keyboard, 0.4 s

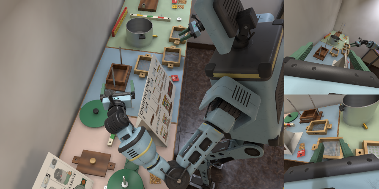R 248 1067 1338, -83 55 -8, -8 4 100, 48. L -110 825 714, -5 13 99, 99 -8 6, 110. Base. Camera 1220, -1 78 63, 100 1 0

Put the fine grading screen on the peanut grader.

R> a12 f55 w17 i2 e10 l3 x11
